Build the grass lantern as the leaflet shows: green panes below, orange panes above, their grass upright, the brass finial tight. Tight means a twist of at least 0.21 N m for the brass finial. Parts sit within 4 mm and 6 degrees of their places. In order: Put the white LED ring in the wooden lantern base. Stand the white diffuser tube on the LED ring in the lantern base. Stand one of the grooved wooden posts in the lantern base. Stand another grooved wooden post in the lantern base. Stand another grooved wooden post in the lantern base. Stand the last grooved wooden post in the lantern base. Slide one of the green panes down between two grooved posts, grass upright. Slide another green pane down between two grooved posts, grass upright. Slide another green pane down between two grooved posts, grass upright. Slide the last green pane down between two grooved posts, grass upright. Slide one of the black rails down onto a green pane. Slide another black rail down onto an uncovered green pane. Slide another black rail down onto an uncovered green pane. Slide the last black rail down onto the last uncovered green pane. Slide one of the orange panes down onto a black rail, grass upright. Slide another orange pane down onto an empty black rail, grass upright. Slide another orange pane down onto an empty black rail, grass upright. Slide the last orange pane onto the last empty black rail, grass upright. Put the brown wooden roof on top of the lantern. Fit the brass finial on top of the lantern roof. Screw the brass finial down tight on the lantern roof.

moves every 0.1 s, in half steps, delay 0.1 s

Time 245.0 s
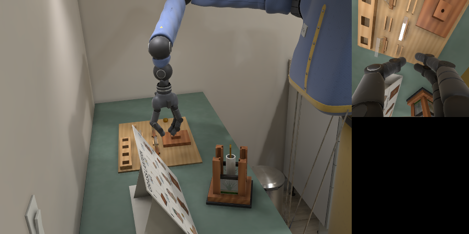C524 R475678609500600500595499530020t500478676i515520678m485520678e505550704

R445532554499522502500
R465528535501508503500
R486522516
R497508503501500503500
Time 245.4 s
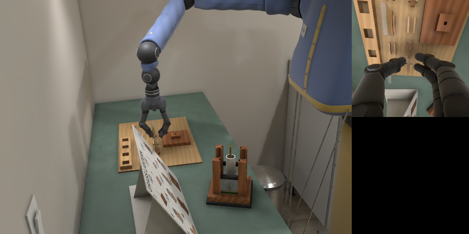C524 R465686619501600500599499514020t500478676i515520678m485520678e506554708

R501500498
hold
hold
hold
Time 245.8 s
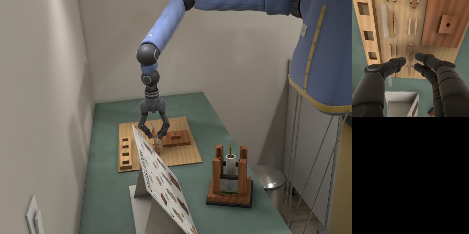C524 R464686620500600500599500514020t500478676i515520678m485520678e506554708

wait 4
R503496499
hold
hold
hold
R503504499
